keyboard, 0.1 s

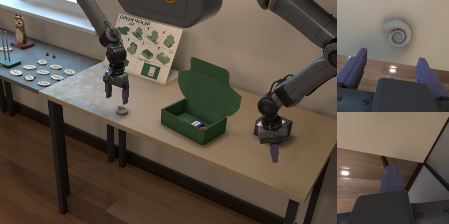R 421 867 1213, 21 97 -15, 97 -22 -5, 0. L -186 886 1652, 0 100 0, 83 0 -55, 84. Base. Camera 973, 2 50 87, 100 -5 0

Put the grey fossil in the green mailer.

L> d6 f11 w6 q8
